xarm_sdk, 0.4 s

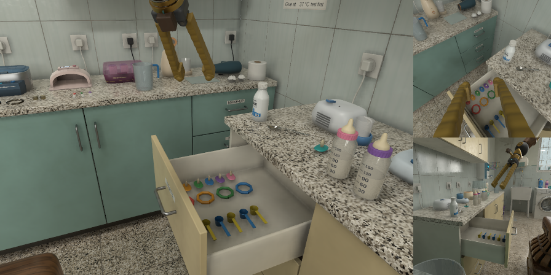R 584 368 482, 42 48 -77, 82 -57 9, 61. Camera 339 -324 647, 34 83 -45, 93 -38 1
arm.set_servo_cartesian([583.6, 368.4, 482.2, 173.3, -38.8, 59.4])
arm.set_gripper_position(370)

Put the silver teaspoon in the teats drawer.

arm.set_servo_cartesian([632.3, 362.9, 467.8, 172.2, -42.3, 43.0])
arm.set_gripper_position(157)
